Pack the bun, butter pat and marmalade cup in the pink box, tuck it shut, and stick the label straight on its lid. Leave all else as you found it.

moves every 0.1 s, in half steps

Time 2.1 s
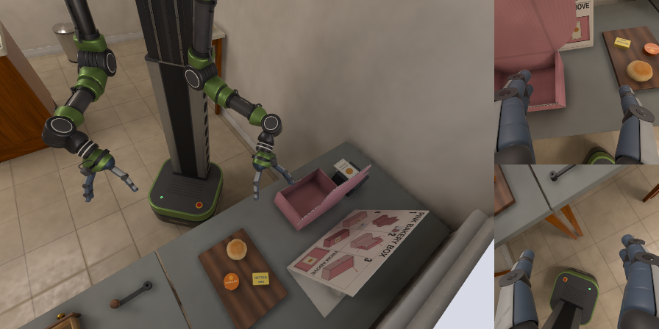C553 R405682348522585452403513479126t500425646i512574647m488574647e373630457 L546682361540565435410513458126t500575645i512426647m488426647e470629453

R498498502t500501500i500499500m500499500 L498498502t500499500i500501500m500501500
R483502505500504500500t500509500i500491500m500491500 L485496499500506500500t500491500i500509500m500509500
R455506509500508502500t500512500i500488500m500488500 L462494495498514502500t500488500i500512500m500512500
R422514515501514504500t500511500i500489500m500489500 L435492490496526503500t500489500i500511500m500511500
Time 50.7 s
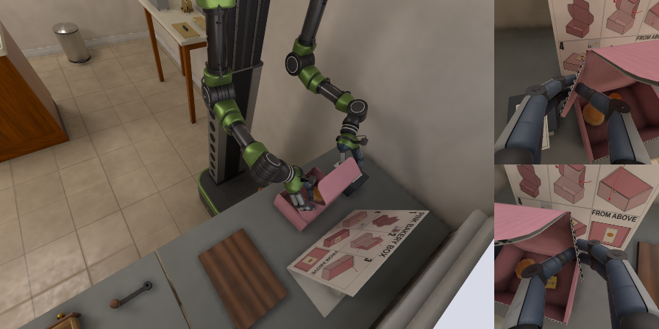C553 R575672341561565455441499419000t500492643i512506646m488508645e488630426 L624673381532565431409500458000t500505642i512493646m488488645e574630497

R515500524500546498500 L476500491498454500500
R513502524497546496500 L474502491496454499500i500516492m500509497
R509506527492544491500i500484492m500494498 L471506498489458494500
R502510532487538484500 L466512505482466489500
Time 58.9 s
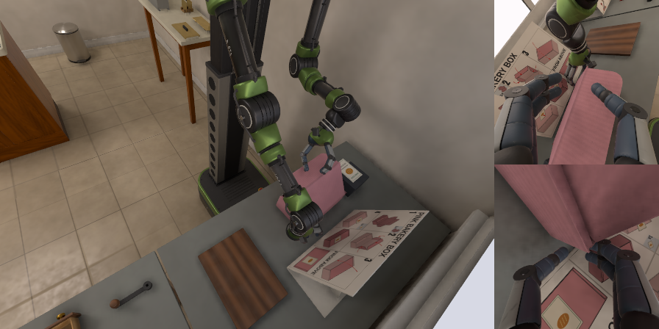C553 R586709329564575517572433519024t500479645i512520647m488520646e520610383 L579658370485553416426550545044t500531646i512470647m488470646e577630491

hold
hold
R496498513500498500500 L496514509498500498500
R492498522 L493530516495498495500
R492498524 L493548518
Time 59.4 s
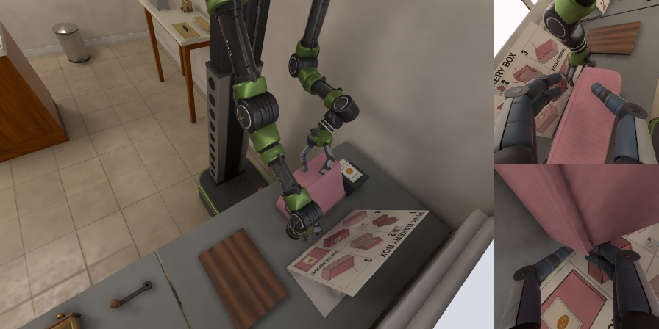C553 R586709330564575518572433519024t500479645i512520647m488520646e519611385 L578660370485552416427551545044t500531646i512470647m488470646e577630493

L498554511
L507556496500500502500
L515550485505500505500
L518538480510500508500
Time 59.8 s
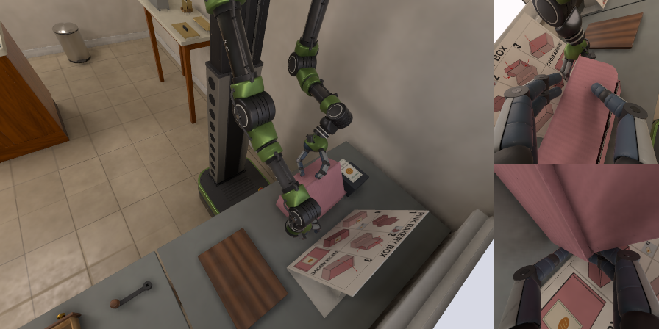C553 R585709332564575518572433520024t500479645i512520647m488520646e518613387 L579668371486551415427552544044t500531645i512470647m488470646e576630493

L515526481514500511500
L513518485517500513500
L511514486517498515500
L512514487517498515500
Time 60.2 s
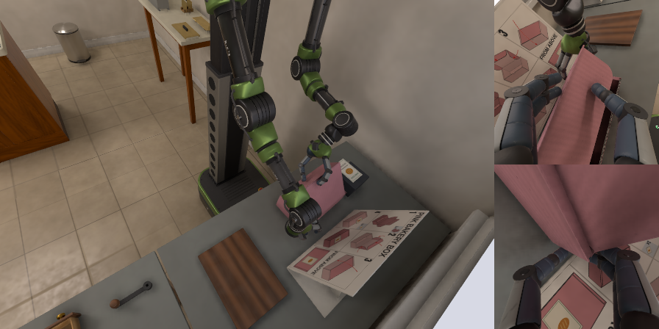C553 R585709332564575518572433520024t500479645i512520647m488520646e518613387 L581673367481558421423542548044t500531645i512470647m488470646e579630486

L510514488517500513500
L506518491
L504522497504500501500
L495526507492500491500
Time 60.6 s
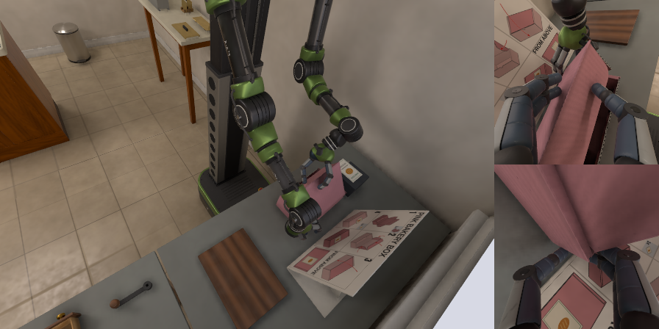C553 R585709332564575518572433520024t500479645i512520647m488520646e518613387 L583676366478562425421533551044t500531645i512470647m488470646e581629480

L489528514483500485500
L483532520476500480500
L482534522473498479500
L483536520473498477500
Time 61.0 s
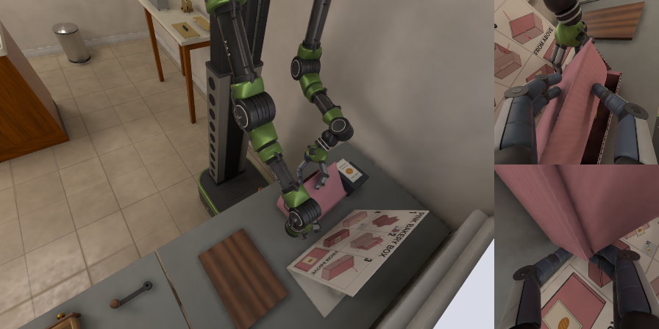C553 R585709332564575518572433520024t500479645i512520647m488520646e518613387 L581680368482557420424544548045t500532645i512470647m488469646e578630487

L485536519473500477500
L487536517473500477500
L487536517475500478500m500502500
L489528514481496487500
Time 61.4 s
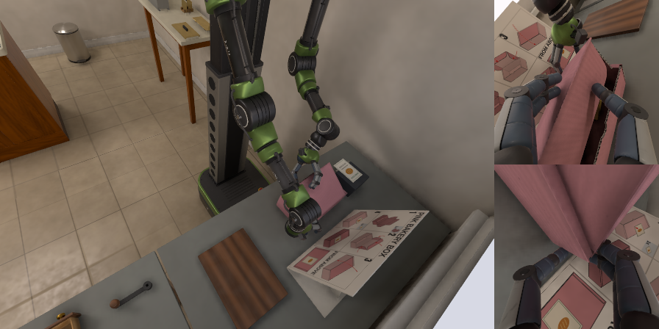C553 R585709332564575518572433520024t500479645i512520647m488520646e518613387 L579687371490544411431561539045t500532645i512470647m488469647e576630495

L488520511490494500500t500499500
L488510511498492513500m500503500
L488504511504490520500
L486500511509490523500t500498501m500506500
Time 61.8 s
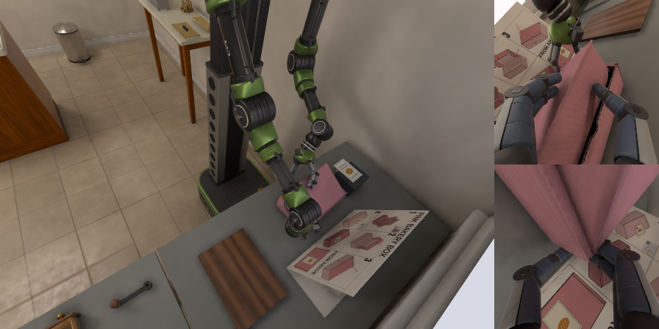C553 R585709332564575518572433520024t500479645i512520647m488520646e518613387 L577689372492542409427560534047t500532645i512470647m488465648e575630498

L484502511509488525500t500496500i500503500m500506499
L486504511509488525500t500491498i500506499m500510498
L488508511509488527500t500487496i500510498m500514497
L491512508509490527500t500491497i500506498m500511497
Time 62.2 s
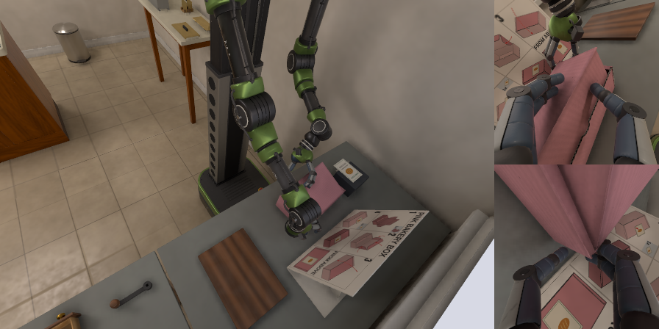C553 R585709332564575518572433520024t500479645i512520647m488520646e518613387 L575690374492546411418547532040t500527645i512475646m488465647e575630498

L493516505509490527500t500496499i500503499m500510498
L493520505509490527500t500500501i500499501m500508499
L493524505509488527500t500501501i500497501m500507499
R498498502 L495526505509488527500t500501501m500506499
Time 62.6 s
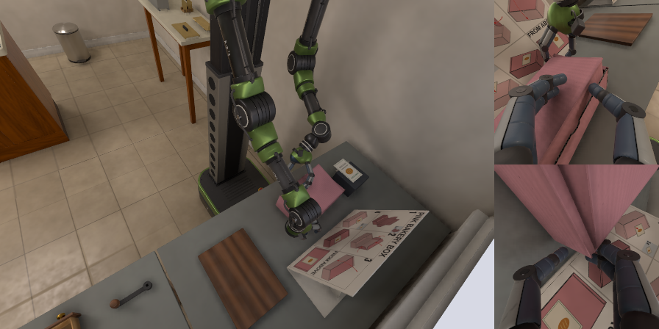C553 R585709332564575518572433520024t500479645i512520647m488520646e518613387 L574693375490549413410532529038t500527645i512477646m488466647e576630496

L494528503511488524500i500497500m500505499
L496528503509490523500
R498496500 L498526502508492521500t500499500i500498501
R497484494 L498518502t500504500i500495501m500503500
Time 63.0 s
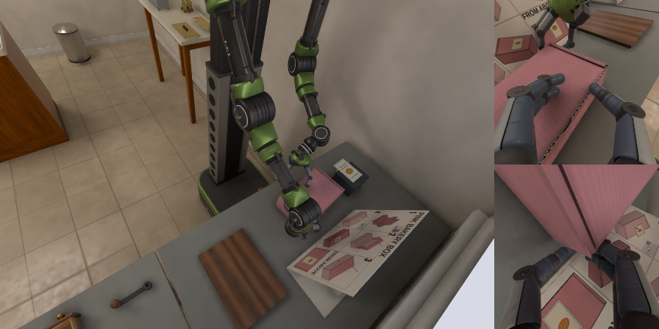C553 R585709332564575518572433520024t500479645i512520647m488520646e518613387 L573698375488552415405518525039t500527645i512474646m488467647e576630494

R495470487502502500500 L501508504m500504500
R500456478506510499500 L507490513504498499500t500504500
R505452473514516499500 L515470526505498495500m500505500
R513456475520524500500 L531466545504498481500
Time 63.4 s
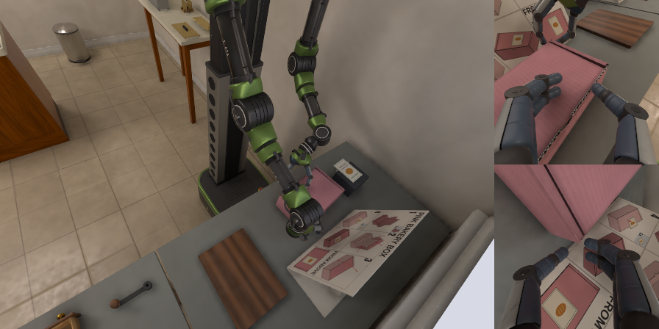C553 R585704329565574517572433516024t500479645i512520647m488520646e517613386 L574697375488553416404516524044t500531645i512470647m488469647e576630495

R519464482522528500500 L543472561504496469500m500501500
R519474492525532501500 L549492572504496458500t500499500m500499500
R518478497526532499500 L551502573505496454500
R515482501526532499500 L553508571505496452500
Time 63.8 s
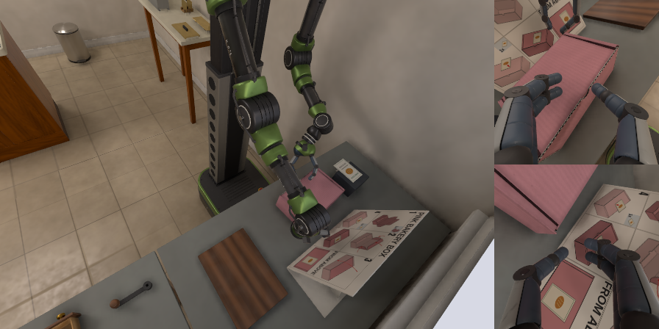C553 R588698326568571516573432491024t500479645i512520647m488520646e520608380 L583694387502556417410536523044t500531645i512470647m488471646e572629507

R511482504526530499500 L554512569507496452500
R506482509527530501500 L557514570507496452500
R498480513527528501500 L561514572507496452500
R491476518527528501500 L563514573505494452500
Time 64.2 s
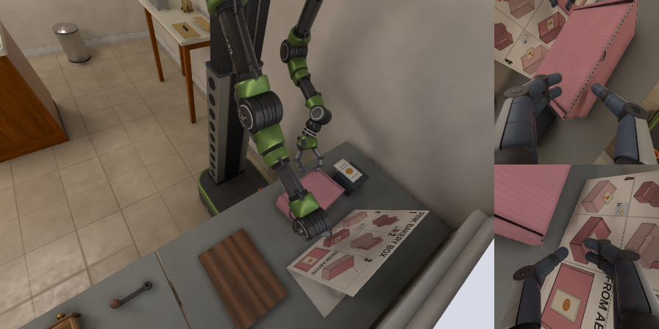C553 R590695326571569514569436468024t500479645i512520647m488520646e520606378 L593696399519557420423559523043t500531645i512470647m488471646e568627517

R486472523526528499500 L565514573505494454500
R479470527526528499500 L567516572505494454500
R475468527528528499500 L567516572507494452500
R469468531531528500500 L567518570507494452500
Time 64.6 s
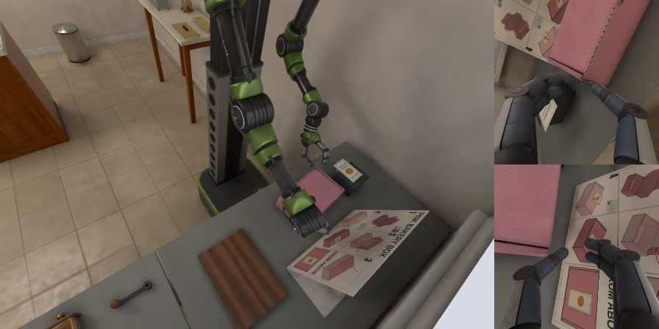C553 R588691330573567512563441449024t500479645i512520647m488520646e515612383 L604698409534552422438575523043t500531645i512470647m488471646e563625524

R465466531531528500500 L565518569507496452500
R461466532531526502500 L566518566507496452500
R461468532531526500500 L566518565505494452500
R467474527527522501500 L561516551504494458500
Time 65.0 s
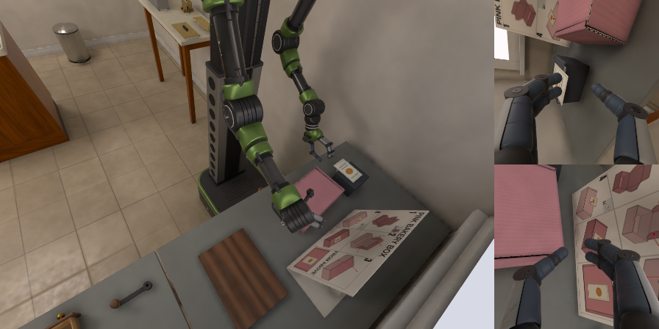C553 R581685335575566512552454428024t500479645i512520647m488520646e509617389 L617702422551542425464590525043t500531645i512470647m488470646e558623527

R474480521520516500500 L552514537504496467500
R484488513512508500500 L536508519504498479500
L520504508
L507502503501498496500
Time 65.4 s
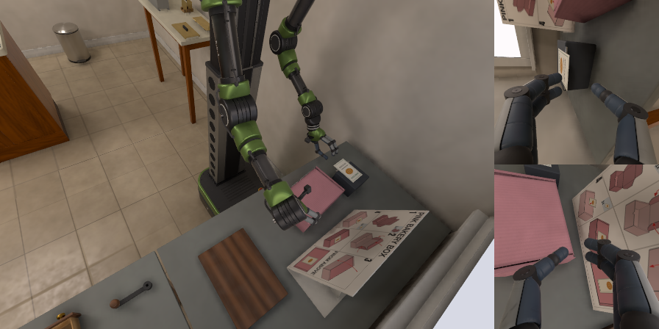C553 R578683338575565512546461420024t500479645i512520647m488520646e506619392 L624703426558535426478594527043t500531645i512470647m488470646e556623525

hold
R498498502500500500500
hold
hold
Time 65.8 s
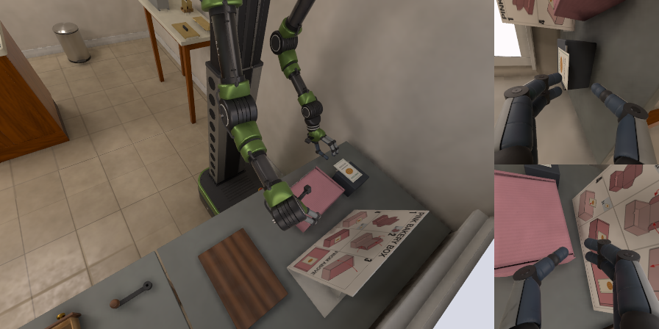C553 R578683338575564513546461420024t500479645i512520647m488520646e506620392 L625703426558534426478594527043t500531645i512470647m488470646e557623525

L512498487t500492500i500505500m500505500
L523498471t500490500
L534496457t500496500i500505500
L538498454t500496500i500505500m500505500
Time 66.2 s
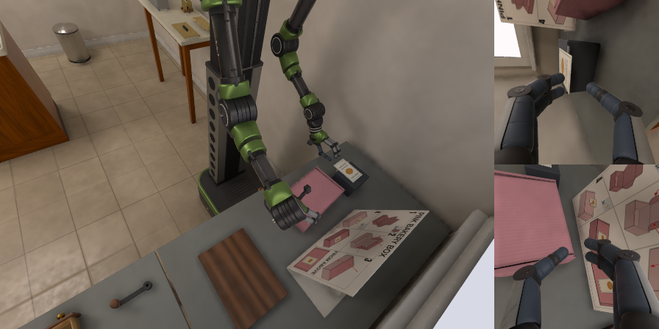C553 R578683338575565513546461420024t500479645i512520647m488520646e506619392 L628703422558534426478594527031t500523645i512475647m488475646e558624522

L536498456i500505500m500505500
L531498463t500500501i500501500m500500501
R498498502 L520498476t500495499i500504499m500503499
Lt500499500i500502500m500502500
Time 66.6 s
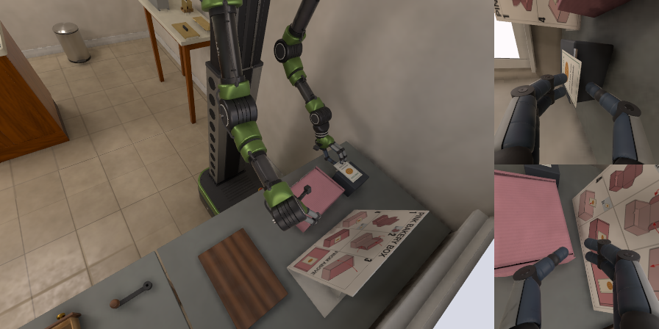C553 R578683338575565513546462420024t500479645i512520647m488520646e506620392 L633703416558534426478594527028t500522646i512478647m488478647e562627515

Lt500494498i500505499m500505499
L498498500t500501500i500501500m500501500
hold
Lt500503501
Rt500491500i500509500m500509500 Lt500497501i500504501m500504501
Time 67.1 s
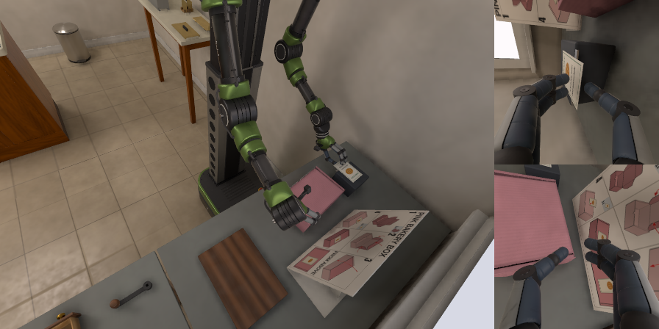C553 R578683338575565513546461420024t500479645i512520647m488520646e506619392 L634703415558534427478594527023t500520645i512481646m488480646e562627515

Rt500490500i500510500m500510500 Lm500504500
Ri500509500 Lt500496500m500505500
Lt500495500i500506500m500506500
Lt500495500i500506500
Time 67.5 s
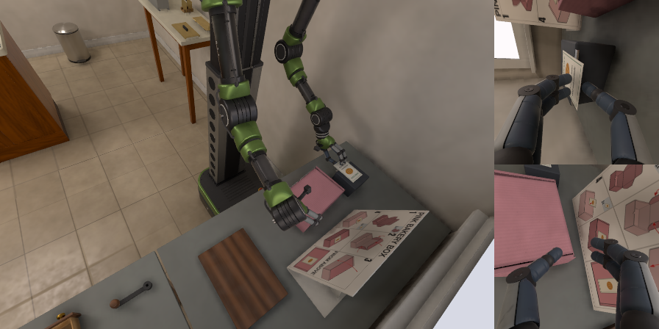C553 R578683338575565513546461420043t500469645i512529647m488529646e506619392 L634703415558534427478594527014t500516645i512485647m488485647e562627515

Lt500495500i500506500m500505500
Lt500495500i500506500m500506500
Lt500495500i500506500m500506500
Lt500495500i500505500m500505500
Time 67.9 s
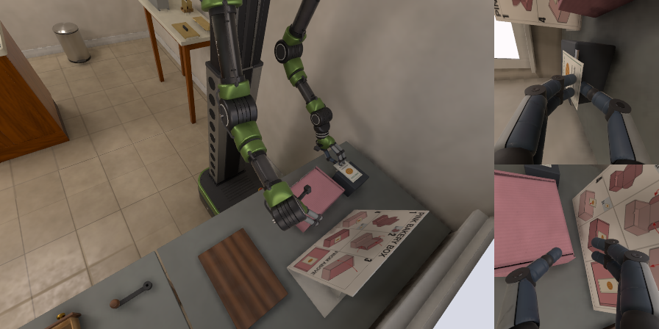C553 R578683338575565513546461420044t500469645i512530647m488530646e506619392 L634703415558534427478594527001t500510646i512492647m488491647e562627515

Lt500499500i500502499m500501500
Lt500494497i500506497m500505498
Lt500488493i500511494m500510495
Lt500484491i500514493m500513493
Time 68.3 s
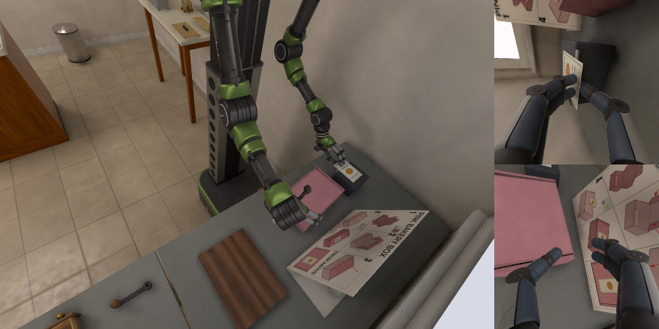C553 R578683338575565513546461420044t500469645i512530647m488530646e506619392 L634703415558534426478594527000t500509645i512493647m488493647e562627515

Lm500512494
L498490502t500486493i500513494
R500498502 L499470504t500487494
R502498502500498500500 L500446502
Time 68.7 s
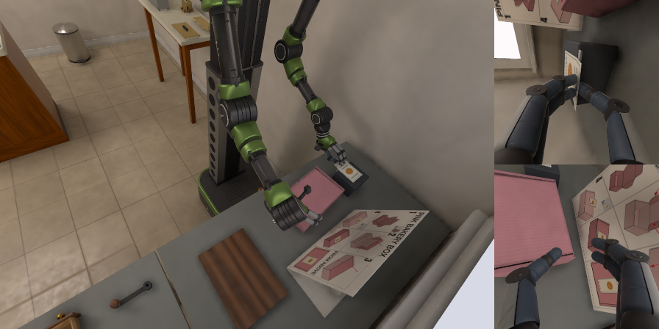C553 R578683338575565513546461420044t500469645i512530647m488530646e506619392 L634701415558534426478594527000t500507644i512494646m488494646e562627515

R502498502500496500500 L500422500
L504404497
R500498502500496500500 L506392491
L489406474500502500500
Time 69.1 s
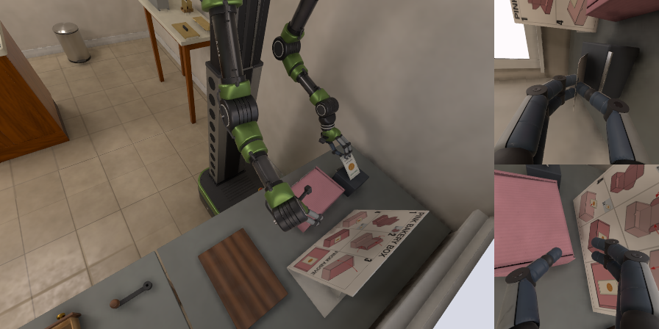C553 R578683338575564514548462421044t500469645i512530647m488530646e507619391 L634687414558535427478594527000t500506644i512494646m488494646e560625519

R502498500500496500500 L457438447500504500500
L426470425500506502500
L407490412
R500500502 L399498410
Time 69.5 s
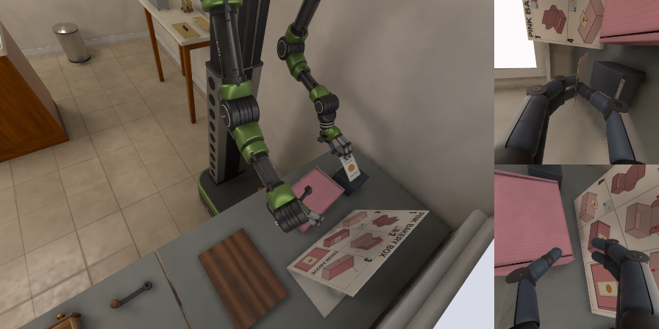C553 R579683338575564516549462422044t500469645i512530647m488530646e507618390 L627679405557535426478594528000t500506644i512494646m488494646e567626519

L395498411
L395496411498500498500
L395494411497498496500
L393496411497496496500
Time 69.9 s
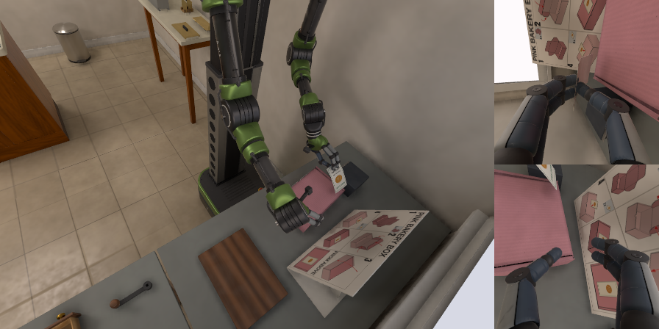C553 R579683338575565516549462422044t500469645i512530647m488530646e507618390 L607678387557534426479594527000t500506644i512494646m488494646e576629510

R498498502 L391502413498492498500
L399508422500490500500
L416514437500490502500
L441514459502492502500
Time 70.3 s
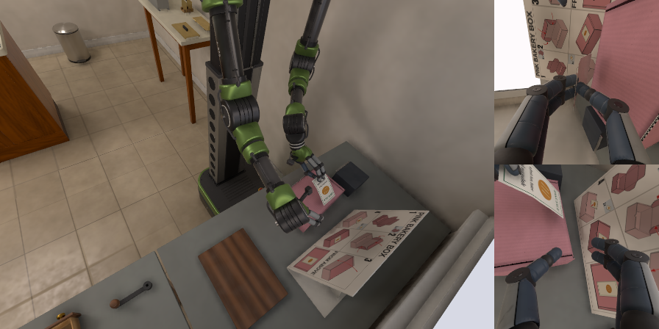C553 R579683338575564516549462422044t500469645i512530647m488530646e507618390 L590680373562533429478594525000t500506644i512494646m488494646e576630493

L468510480
Lt500489495m500512494
hold
hold
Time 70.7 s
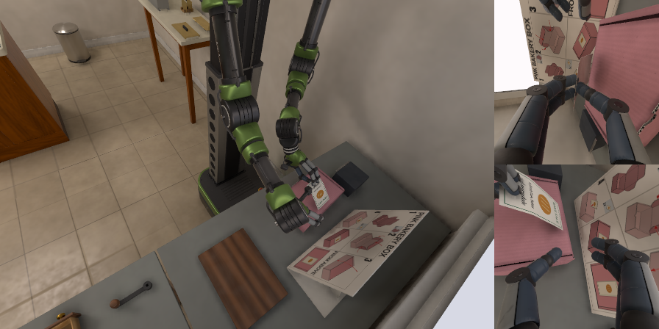C553 R579683338575564516549462422044t500469645i512530647m488530646e507618390 L586681371563534430477594525000t500506644i512494646m488494646e574630488

hold
L499516504500500502500
L495530507503500504500
L493538514507500507500
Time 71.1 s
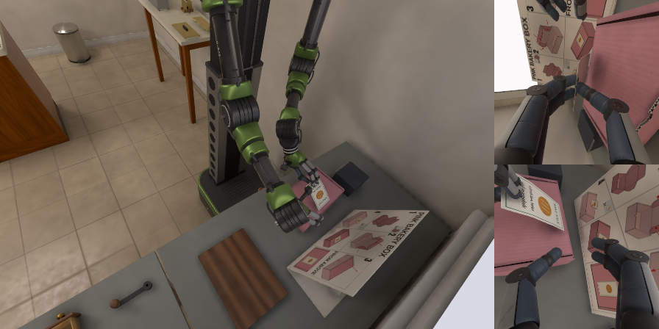C553 R579683338575564516549462422044t500469645i512530647m488530646e507618390 L586682371563535430477594526000t500506644i512494646m488494646e574630488

R503500504 L489534516510500510500
R523512512494492503500 L487530517515500513500
R545522524491484506500 L489526514515500515500
R569524537490474510500 L492522512515500515500
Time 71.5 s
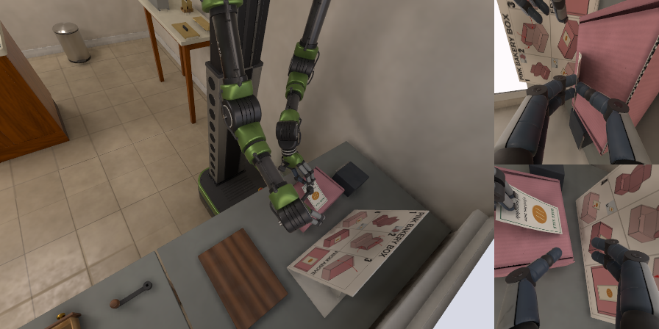C553 R582685339573566517553461425044t500469645i512530647m488530646e509617389 L583689373560544433470590533000t500506644i512494646m488494646e574630487

R579518552489468516500 L496518509515500515500
R588516562491468516500 L497516507515500513500
R587520569491472514500 L497512505515502513500
R566530556494482509500 L497508505
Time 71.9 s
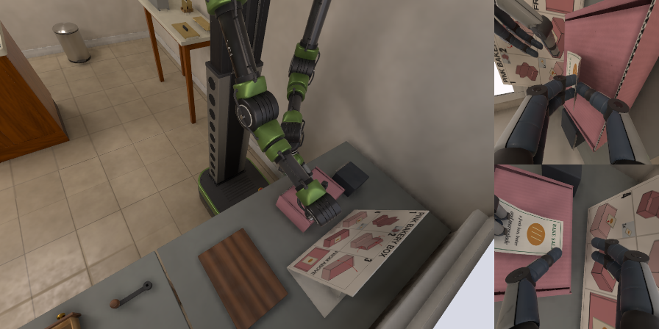C553 R596689348564573526569462438044t500469645i512530647m488530646e522611386 L583693374556555438463584541000t500506644i512494646m488494646e574630485

R540536539
R518534521
R506526509
R501516504
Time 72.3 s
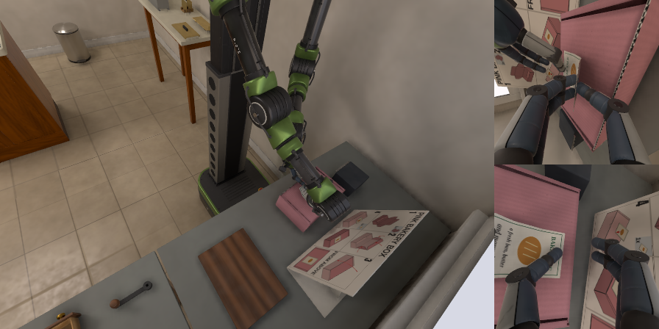C553 R602694353561574527572463441043t500470645i512530647m488530646e528606384 L583693375554557439462582543000t500506644i512494646m488494646e574630485

hold
Rt500497501
hold
Rt500495502
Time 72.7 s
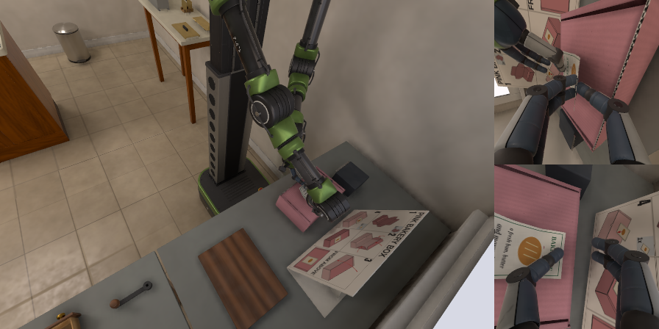C553 R602695353561575528572464441041t500472644i512530647m488530646e530604383 L583693375554557439462582543000t500506644i512494646m488494646e574630485

hold
Rt500494502 L500498500502500502500t500495498i500506497m500506497
R498510502 L500498500507500507500t500499500i500501500m500501500
Rt500494502 L502498498515500513500t500502500i500498500m500498500
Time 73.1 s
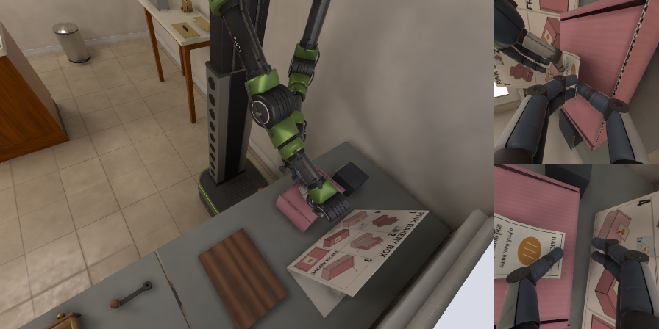C553 R602694353560575528572464441042t500471645i512530647m488530646e530604383 L583693375554558439462582543000t500506644i512494646m488494646e574630484

Rt500493502 L505500495523498522500t500503500i500497500m500497500
L505502495530500527500t500504500i500496500m500496500
Rt500492502 L505502495532500530500t500509500i500491500m500492500
Rt500491502 L502502498532500530500t500511501m500493500
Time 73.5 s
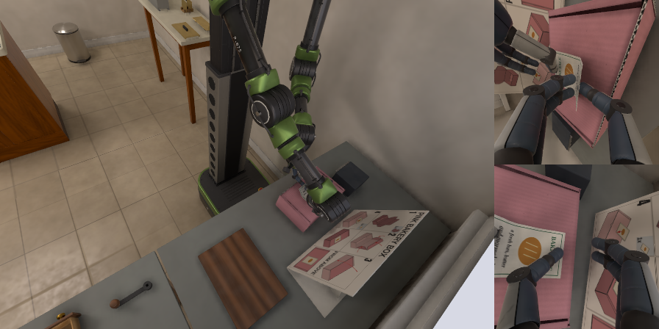C553 R602694353561575528572464441042t500471645i512530647m488530646e530604383 L583694374545574450450567555005t500511644i512489647m488489646e575629478

L500502500532500528500t500511501m500494500
R498512502t500491502 L495500505525500524500t500508501
Rt500490502 L488500513520500517500t500506501
L480500522
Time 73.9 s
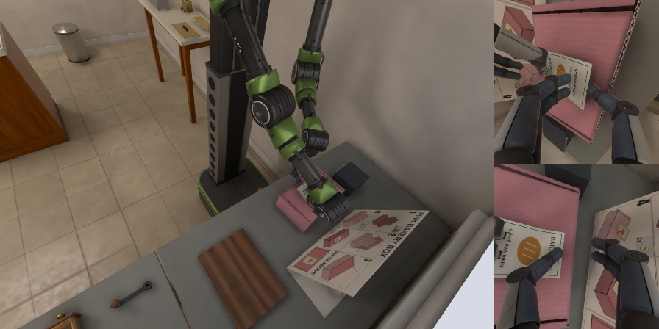C553 R602694353560575528572464441043t500470645i512530647m488530646e530604382 L583695374534586461442552563019t500519645i512484647m488484646e576627470

L473498530502500502500
L482490534493504495500t500499500
Rt500490502 L501488535488508490500t500496500
L524488538483514487500t500495500
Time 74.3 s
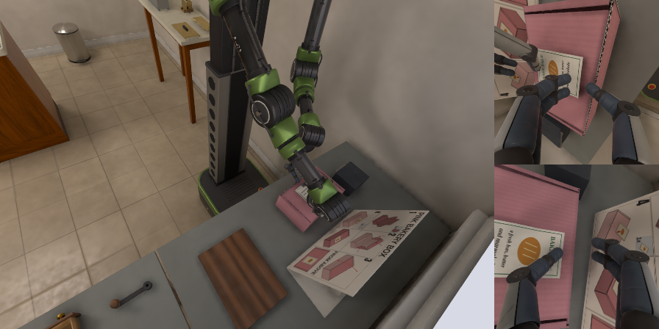C553 R602694353561574528572464441042t500471645i512530647m488530646e530604382 L579694379533586462443550565022t500522646i512483647m488483646e575628476

R499508504t500489502 L545492540481518485500
L559500539480520483500
R497508505t500489502 L565508530480520483500
Rt500489502 L558516517485516487500
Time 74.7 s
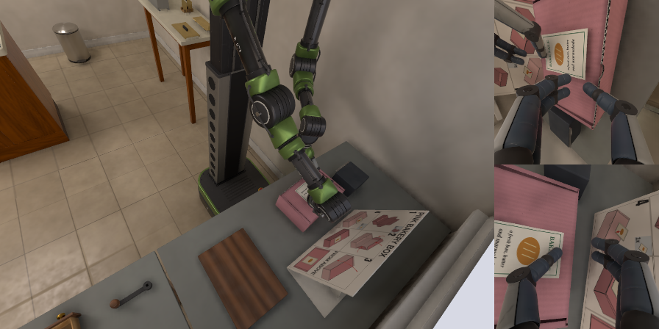C553 R602694353561575528572463441044t500469646i512530647m488530646e530604383 L588693386535578448456563564018t500518646i512483647m488483646e576630490

L540522504
L520520496
Rt500489501
L502506498
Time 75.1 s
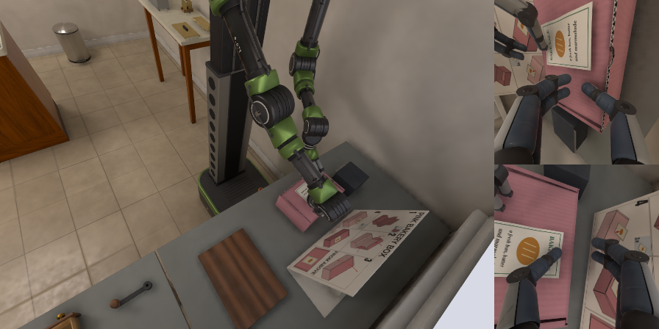C553 R602694353561575527572463441044t500469646i512530647m488530646e529605383 L594696386535574443461567563015t500516645i512483647m488483646e576630491

L502504500t500503501
Lt500504501
hold
R495510507 Lt500505501
R487510515498502500500t500489501 L500504500t500506502
R476510525498504500500 L500506500
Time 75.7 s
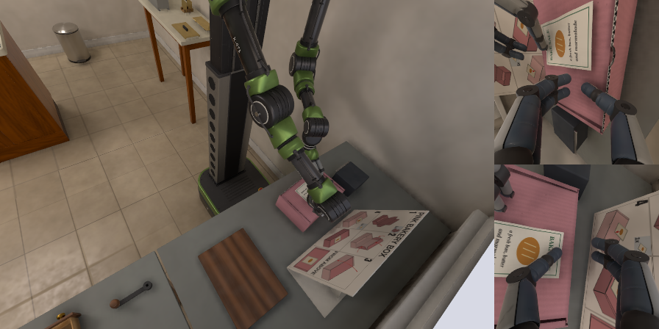C553 R602694353561575527572463441044t500469646i512530647m488530646e529606384 L594696386535574443461567563015t500516644i512483647m488483646e576630491

R463512538500512500500 Lt500507502
R452512546500518500500
R445512554500522500500t500488501 Lt500508503
R442510558500522500500
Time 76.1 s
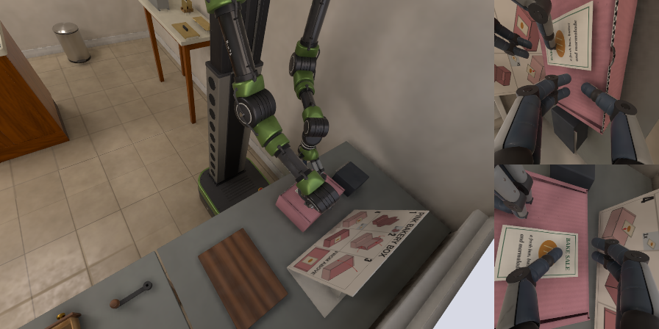C553 R597694358562575523568463436043t500470645i512530647m488530646e518618396 L594696386535574443461567563015t500515644i512483647m488483646e576630491

R441512561500524498500 Lt500509503
R443512560500522500500 Lt500509503
R454512554500520500500t500487501 Lt500510503
R467510547500516500500
